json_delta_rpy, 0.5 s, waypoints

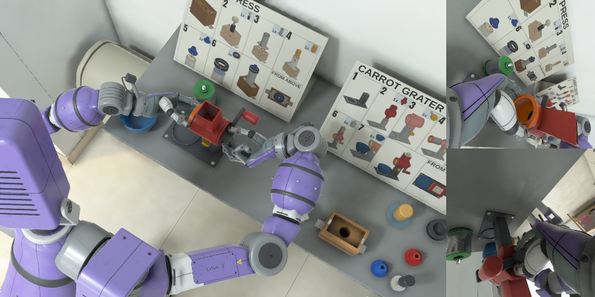R 490 -185 163, 0 100 0, -65 0 -76, 26, tips 11 26 124, 26 65 125, 6 69 126, -10 43 56. L 491 -71 162, 0 -100 0, -76 0 65, 66, tips 8 -5 124, 25 -85 125, 7 -85 126, -10 -43 56. Base. Camera 85 -427 1369, 29 19 -94, 52 -85 -1

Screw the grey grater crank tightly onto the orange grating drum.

{"right": {"position": {"x": -1.4, "y": -36.0, "z": 0.0}, "rotation": {"roll": 0.1, "pitch": 0.5, "yaw": -0.3}, "grip": 0.55, "thumb": {"thumb_x": 3.1, "thumb_y": -12.6, "thumb_z": 0.0}, "index": {"index_x": -2.2, "index_y": 16.6, "index_z": -0.9}, "middle": {"middle_x": 0.0, "middle_y": 10.7, "middle_z": -1.0}, "ring": {"ring_x": 0.0, "ring_y": -1.0, "ring_z": 5.0}}, "left": {"position": {"x": -0.8, "y": 0.5, "z": 0.0}, "rotation": {"roll": 0.3, "pitch": -0.2, "yaw": 0.0}, "grip": 0.54, "thumb": {"thumb_x": 6.0, "thumb_y": -25.2, "thumb_z": -1.1}, "index": {"index_x": -2.0, "index_y": 12.9, "index_z": -0.5}, "middle": {"middle_x": 0.1, "middle_y": 10.8, "middle_z": -1.6}, "ring": {"ring_x": 0.0, "ring_y": 0.4, "ring_z": 0.0}}}
